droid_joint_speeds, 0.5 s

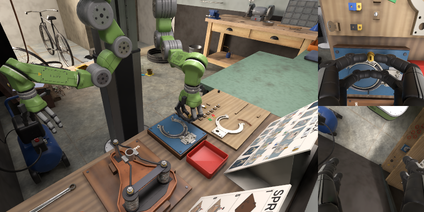R joints 92 -31 66 82 110 159 -12, 69 -525 845, 0 0 -100, 87 50 0, 126, tips 18 -74 147, 18 74 147, -18 74 147, -18 -74 147. L joints -31 1 74 29 131 133 -19, 489 -49 864, -1 1 -100, 100 -1 -1, 11, tips 18 12 131, 18 -14 131, -18 -6 131, -18 6 131. Torso joints 667. Base. Camera 838 -564 1365, -59 57 -58, 69 72 1

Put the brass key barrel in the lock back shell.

[0.00, -0.01, 0.01, 0.00, 0.00, 0.00, -0.01, 0.00, 0.000, 0.000, 0.000, 0.000, 0.000, 0.000, 0.000, 0.000, 0.000, 0.000, 0.000, 0.000, -0.14, 1.05, -0.95, -0.31, 0.21, -0.35, 0.34, 1.00, 0.000, 0.000, 0.000, 0.000, 0.000, 0.000, 0.000, 0.000, 0.000, 0.000, 0.000, 0.000, 0.000, 0.000, 0.000, 0.000]
